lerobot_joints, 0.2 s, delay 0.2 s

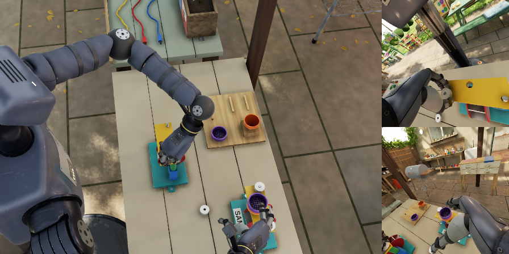R joints 16 80 -28 116 -84 27 -140, 501 -262 303, 7 76 -64, 100 -9 0, 96, tips 15 -12 123, 21 106 124, 4 106 125, -13 107 122, -28 104 102. L joints 76 20 -95 83 114 -87 -104, 422 38 174, 0 0 -100, 96 28 0, 20, tips 17 -28 124, 24 -62 125, 7 -65 125, -10 -41 57, -22 -41 52. Torso joints 791. Base. Camera 189 -553 1403, 23 46 -86, 91 -41 2
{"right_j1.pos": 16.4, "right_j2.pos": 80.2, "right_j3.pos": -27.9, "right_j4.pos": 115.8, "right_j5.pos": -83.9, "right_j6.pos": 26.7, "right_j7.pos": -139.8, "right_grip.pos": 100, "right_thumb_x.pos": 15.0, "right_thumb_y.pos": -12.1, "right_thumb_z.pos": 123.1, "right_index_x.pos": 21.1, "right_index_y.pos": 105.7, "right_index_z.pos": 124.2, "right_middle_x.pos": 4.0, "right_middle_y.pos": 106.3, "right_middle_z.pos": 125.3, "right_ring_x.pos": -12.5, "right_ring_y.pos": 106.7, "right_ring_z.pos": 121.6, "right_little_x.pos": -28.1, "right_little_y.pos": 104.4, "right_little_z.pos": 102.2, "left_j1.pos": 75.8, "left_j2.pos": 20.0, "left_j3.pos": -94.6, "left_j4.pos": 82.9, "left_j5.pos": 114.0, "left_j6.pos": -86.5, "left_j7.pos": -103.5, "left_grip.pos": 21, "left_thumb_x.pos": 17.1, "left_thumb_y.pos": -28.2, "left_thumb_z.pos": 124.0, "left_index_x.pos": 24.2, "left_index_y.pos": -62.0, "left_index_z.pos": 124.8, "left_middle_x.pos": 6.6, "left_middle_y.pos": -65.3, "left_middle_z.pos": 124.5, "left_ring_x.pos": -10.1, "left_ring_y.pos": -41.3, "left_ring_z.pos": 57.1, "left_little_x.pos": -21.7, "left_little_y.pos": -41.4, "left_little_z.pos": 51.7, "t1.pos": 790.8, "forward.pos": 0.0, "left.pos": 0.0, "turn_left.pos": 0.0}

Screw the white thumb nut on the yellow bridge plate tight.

{"right_j1.pos": 16.2, "right_j2.pos": 80.5, "right_j3.pos": -27.8, "right_j4.pos": 115.9, "right_j5.pos": -83.5, "right_j6.pos": 26.4, "right_j7.pos": -140.0, "right_grip.pos": 100, "right_thumb_x.pos": 14.9, "right_thumb_y.pos": -12.0, "right_thumb_z.pos": 123.1, "right_index_x.pos": 21.1, "right_index_y.pos": 105.6, "right_index_z.pos": 124.3, "right_middle_x.pos": 3.9, "right_middle_y.pos": 106.3, "right_middle_z.pos": 125.3, "right_ring_x.pos": -12.6, "right_ring_y.pos": 106.7, "right_ring_z.pos": 121.6, "right_little_x.pos": -28.2, "right_little_y.pos": 104.3, "right_little_z.pos": 102.2, "left_j1.pos": 80.7, "left_j2.pos": 6.8, "left_j3.pos": -102.7, "left_j4.pos": 78.8, "left_j5.pos": 106.2, "left_j6.pos": -104.1, "left_j7.pos": -141.3, "left_grip.pos": 6, "left_thumb_x.pos": 15.9, "left_thumb_y.pos": -36.0, "left_thumb_z.pos": 122.0, "left_index_x.pos": 23.1, "left_index_y.pos": -58.8, "left_index_z.pos": 123.7, "left_middle_x.pos": 6.4, "left_middle_y.pos": -62.1, "left_middle_z.pos": 123.5, "left_ring_x.pos": -10.4, "left_ring_y.pos": -41.6, "left_ring_z.pos": 56.9, "left_little_x.pos": -21.7, "left_little_y.pos": -41.6, "left_little_z.pos": 50.6, "t1.pos": 790.7, "forward.pos": 0.1, "left.pos": 0.0, "turn_left.pos": 0.0}
